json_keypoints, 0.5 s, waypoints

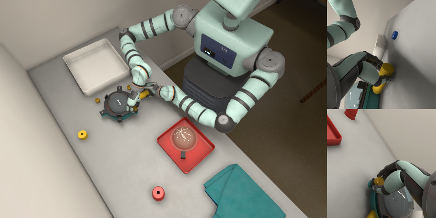R 535 -159 84, -1 0 -100, 99 11 -1, 24, tips 13 20 104, 19 57 106, 3 57 105. L 411 -214 23, 36 -39 -84, 19 92 -35, 25, tips 13 -20 104, 18 -58 105, 3 -58 105. Base. Camera 816 268 979, -37 -31 -88, -66 75 1
{"right": {"points": [535.9, -159.3, 203.7, 512.9, -161.8, 83.9, 556.5, -157.0, 83.5], "thumb": [13.0, 20.2, 104.3], "index": [18.6, 56.6, 106.1], "middle": [2.9, 56.8, 105.3]}, "left": {"points": [367.0, -167.2, 124.3, 414.9, -193.6, 15.1, 406.5, -235.2, 30.9], "thumb": [13.0, -20.1, 104.2], "index": [18.1, -57.9, 105.1], "middle": [3.5, -58.1, 105.4]}, "base": [0.0, 0.0, 0.000]}

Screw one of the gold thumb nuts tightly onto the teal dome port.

{"right": {"points": [535.1, -160.8, 204.3, 522.9, -184.7, 84.4, 545.7, -136.8, 84.3], "thumb": [13.0, 16.2, 104.3], "index": [17.6, 62.3, 104.9], "middle": [2.9, 62.0, 105.3]}, "left": {"points": [367.8, -167.1, 123.6, 414.2, -200.0, 16.8, 408.6, -228.0, 27.4], "thumb": [22.5, -71.1, 66.2], "index": [17.2, -19.0, 81.3], "middle": [4.3, -35.3, 94.6]}, "base": [-0.1, 0.0, 0.000]}
